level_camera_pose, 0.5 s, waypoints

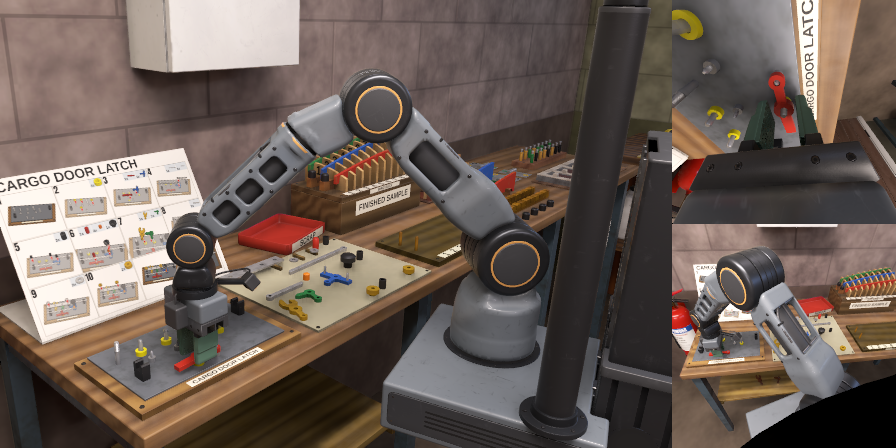R -207 524 873, 0 100 0, 76 0 -65, 29. Base. Camera 562, 1 33 94, 100 -3 0
R448631468500600500576500435029 B500500500

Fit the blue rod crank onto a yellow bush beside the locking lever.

R453621477500600500577501436069
